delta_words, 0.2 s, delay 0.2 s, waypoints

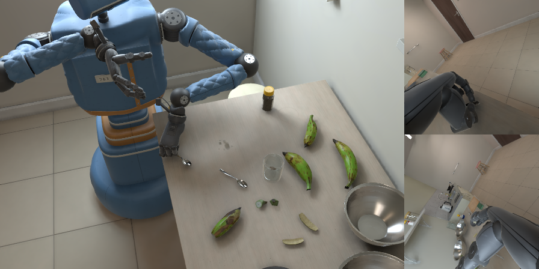R -203 802 937, 98 3 -19, -19 42 -89, 96, tips 17 -13 122, 29 106 124, 6 107 125, -18 107 121. L -170 1224 974, 0 100 0, 34 0 94, 0, tips 17 -35 108, 24 -52 108, 6 -44 65, -13 -41 58. Camera 1236, -3 76 65, 100 4 0

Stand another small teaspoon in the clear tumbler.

R down 1 L up 45 ccw 1t501497498i500503499m500500501r500500500
